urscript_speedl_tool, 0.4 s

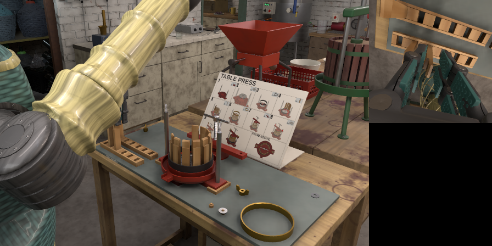R -254 497 1220, 0 100 0, 71 0 -70, 23. Base. Camera 652, 0 39 92, 100 0 0

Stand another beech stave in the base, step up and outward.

speedl(in_tool([0.001, 0.000, 0.028, -0.01, 0.00, 0.01]), a=5)
rq_move(202)
set_base([0.000, 0.000, 0.000])
